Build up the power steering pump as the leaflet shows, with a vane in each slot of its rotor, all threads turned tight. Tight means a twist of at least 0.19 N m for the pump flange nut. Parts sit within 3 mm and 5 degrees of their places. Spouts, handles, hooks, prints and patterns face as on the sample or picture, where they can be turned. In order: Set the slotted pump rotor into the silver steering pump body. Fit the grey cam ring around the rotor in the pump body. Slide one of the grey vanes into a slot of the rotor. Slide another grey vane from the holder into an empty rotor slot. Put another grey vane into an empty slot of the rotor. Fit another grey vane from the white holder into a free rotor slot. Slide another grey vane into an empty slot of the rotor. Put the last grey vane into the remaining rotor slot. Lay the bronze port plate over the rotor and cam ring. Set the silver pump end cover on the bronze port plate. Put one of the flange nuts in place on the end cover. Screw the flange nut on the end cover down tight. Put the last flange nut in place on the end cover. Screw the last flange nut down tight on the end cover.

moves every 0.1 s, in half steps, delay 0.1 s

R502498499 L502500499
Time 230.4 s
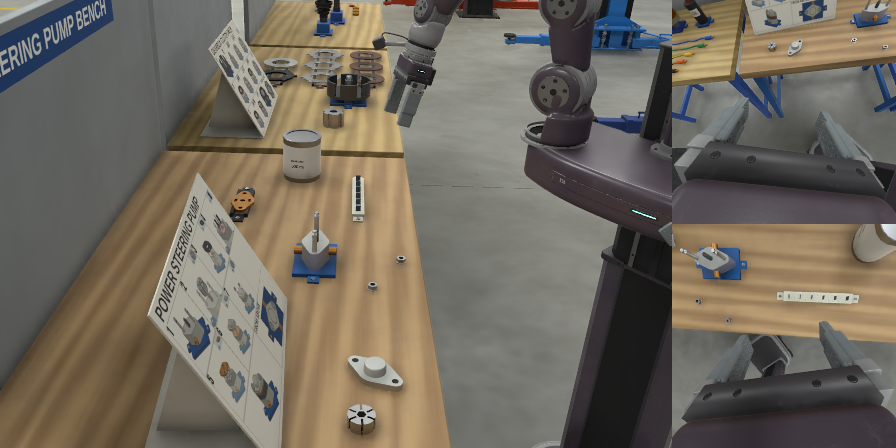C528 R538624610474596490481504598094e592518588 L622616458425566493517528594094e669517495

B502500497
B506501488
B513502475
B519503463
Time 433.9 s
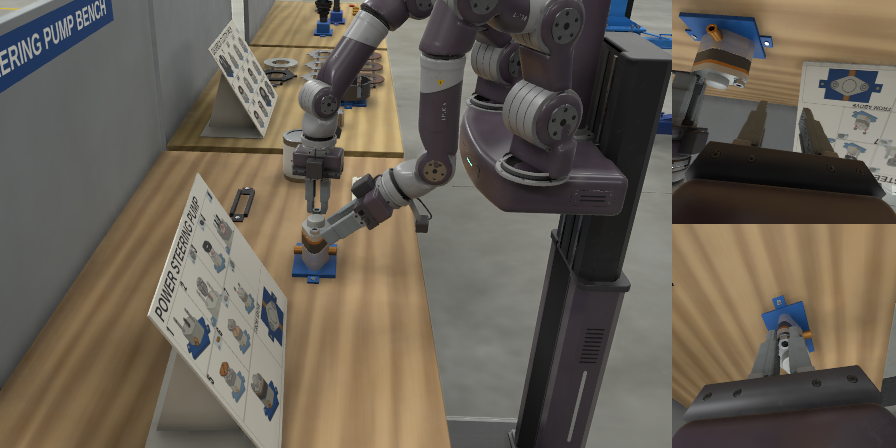C528 R496659567500600500596500473018e539554595 L500647523425564515480500402046e551541517

R507498499499610498500
R506498498499602498510
R503498500497564500505
R501498502497522500500
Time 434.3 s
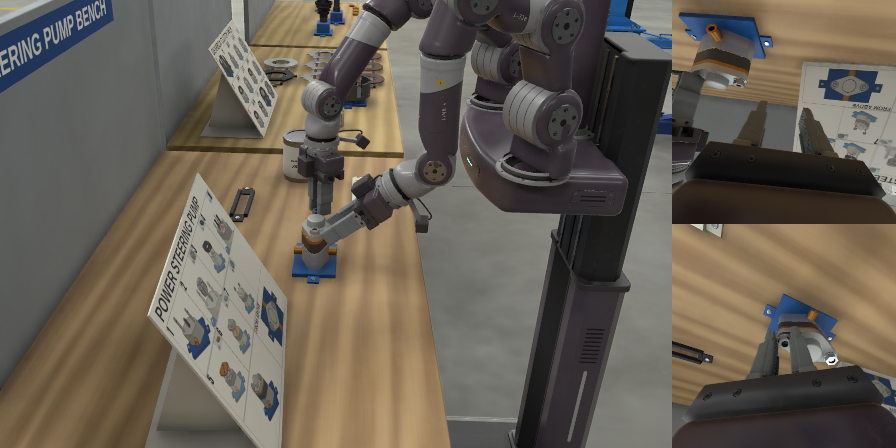C528 R497659567500600500551500414026e540554594 L500647523425564515480500402046e551541517

hold
R504498502500492500500
R503498503500452500500
R499498506500412500500
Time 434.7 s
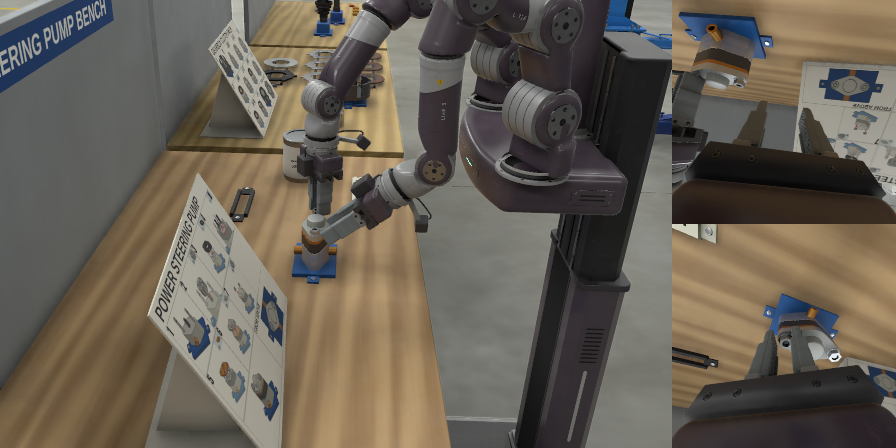C528 R497659567500600500553500415023e540554594 L500647523425564515480500402046e551541517

R495498507500394500500
R495498507501392502500
R495498504501390502500
R496498501501390502500
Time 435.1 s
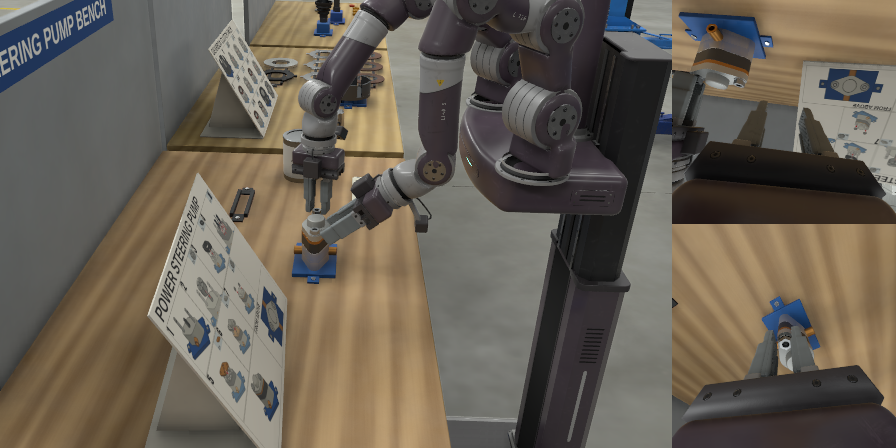C528 R496659568501600500598499478023e539554595 L500647523425564515480500402046e551541517

R496498501501390502500
R497498500501390502500
R497498500498390501500
R499498498498398501500
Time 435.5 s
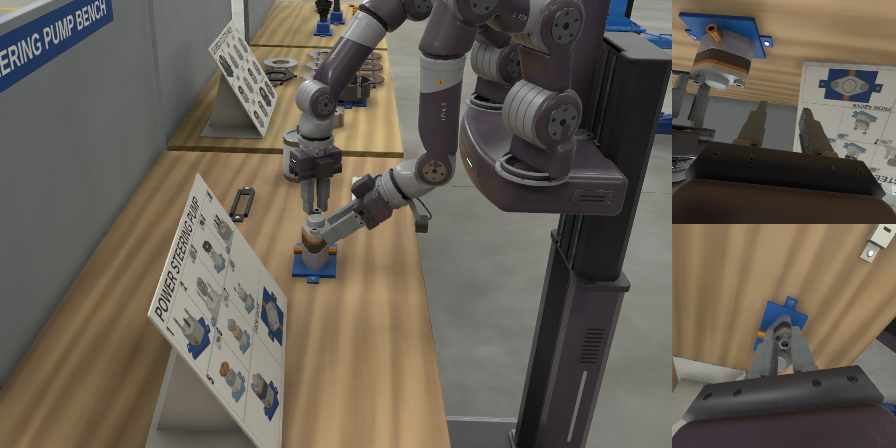C528 R495659567501600500581499559023e539555594 L500647523425564515480500402046e551541517

R500498500501436502500
hold
hold
hold
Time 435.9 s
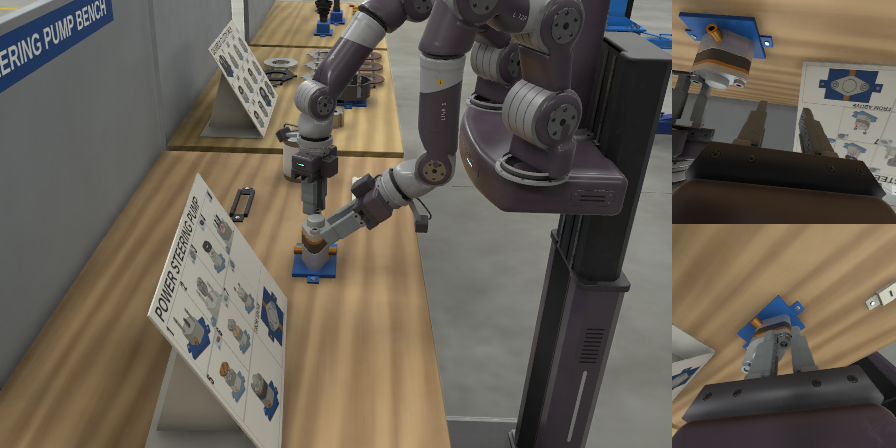C528 R494659567500600501553499585023e538555594 L500647523425564515480500402046e551541517

R501498502498500501478
hold
hold
hold
R504500505499526498500
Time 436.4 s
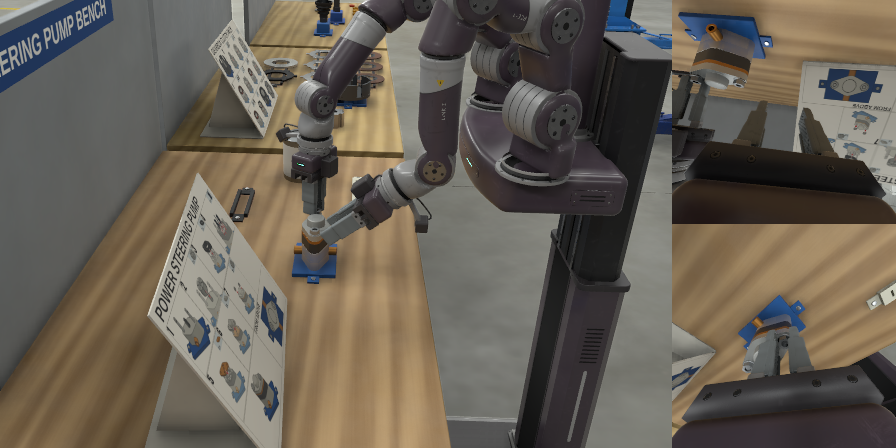C528 R494659567500600500553500585017e538555594 L500647523425564515480500402046e551541517

R505500506499570498500
R508500506499598498500
R508500506499608498500
R509500505499610498500
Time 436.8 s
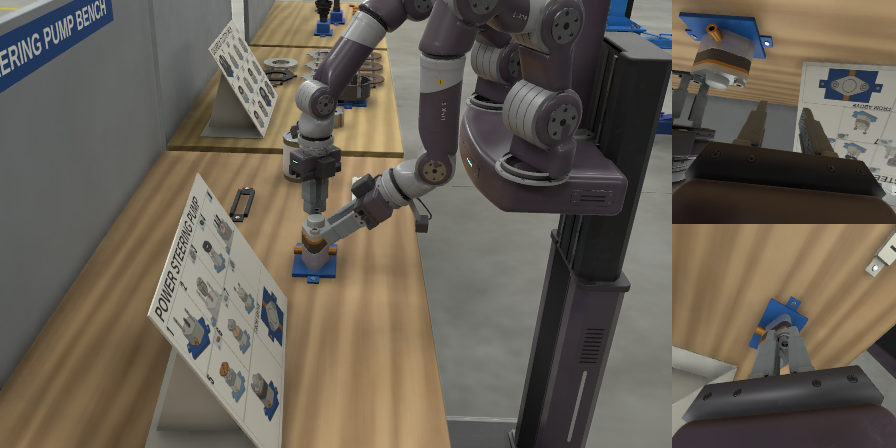C528 R495659567500600500585500553017e539555595 L500646523425564515480500402046e551541517

R508500504499610498500
R510500502499610498500
R508500501499608498500
R507500499499608498500
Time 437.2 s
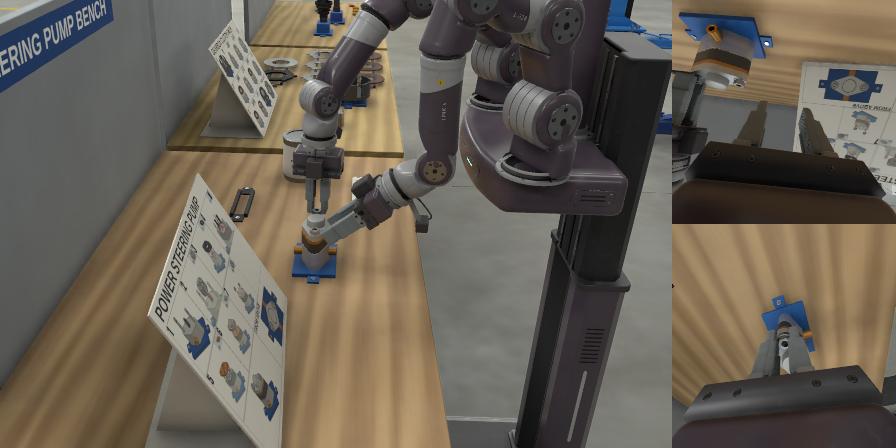C528 R496659567500600500596500472017e539554595 L500647523425564515480500402046e551541517

R506500498499610498500
R504498499497586497510
R503498500497540497505
R501498502
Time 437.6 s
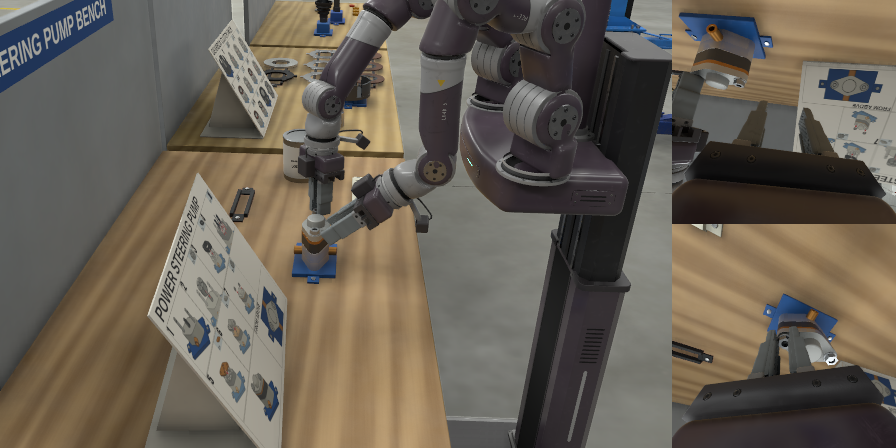C528 R497659567500600500551500414027e540554594 L500647523425564515480500402046e551541517

hold
R501498502500474500500
R501498504501430502500
R498498507500400503500
